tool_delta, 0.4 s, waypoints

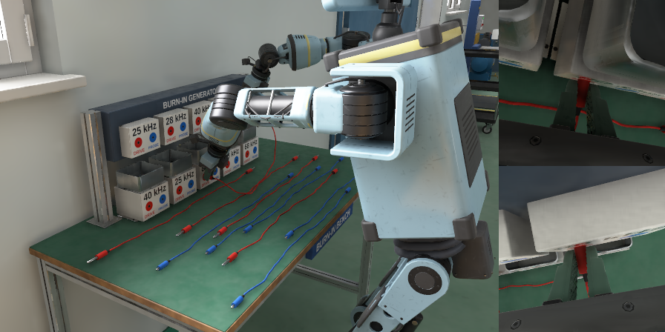R -14 375 1694, -39 89 24, 52 -1 86, 12. L -143 571 1442, -28 86 42, 51 -24 83, 12. Base. Camera 624, 0 35 94, 100 0 0

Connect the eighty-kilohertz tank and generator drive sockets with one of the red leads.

R516500511500503500489 L517500509500503499488 B500500500
